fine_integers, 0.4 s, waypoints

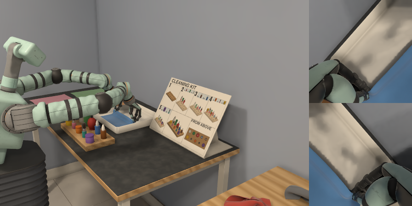R 709 -87 835, -17 -1 -99, 99 1 -17, 0, tips 12 38 102, 18 43 105, 4 44 104. L 708 109 835, -16 0 -99, -99 -1 16, 0, tips 11 -35 103, 18 -40 105, 3 -43 103. Base. Camera -93 -1449 1461, 54 78 -32, 82 -57 0
70908,-8729,83498,-21223,-21526,1845,0,1195,3814,10209,1790,4327,10532,356,4373,10381,70833,10906,83531,21520,-21265,-1657,0,1082,-3520,10256,1833,-4016,10489,250,-4314,10312,0,0,0

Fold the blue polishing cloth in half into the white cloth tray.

71861,-8829,82548,-21263,-21546,1808,0,1685,6273,8788,1569,2143,9319,409,3581,9936,71764,10929,82629,21547,-21296,-1608,0,1699,-6159,8750,1400,-1700,9080,359,-3705,9990,-1,-6,0
